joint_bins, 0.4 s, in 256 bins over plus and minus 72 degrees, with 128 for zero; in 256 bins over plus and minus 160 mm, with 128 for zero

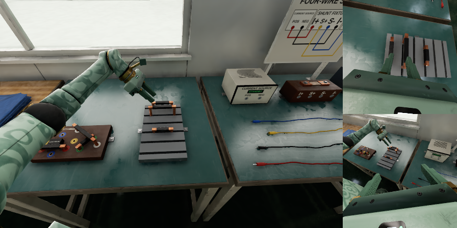R joints 76 76 -15 139 -97 90 -13, 365 -212 415, 55 60 -58, 78 -61 11, 110. L joints 67 36 -41 61 -120 101 -97, 624 245 116, 13 -64 -76, -98 -20 1, 34. Torso joints 299. Base. Camera 160 23 517, 68 20 -71, 28 -96 0

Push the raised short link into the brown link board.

128 128 128 128 128 128 128 255 131 116 129 116 124 117 140 78 128 128 128 128
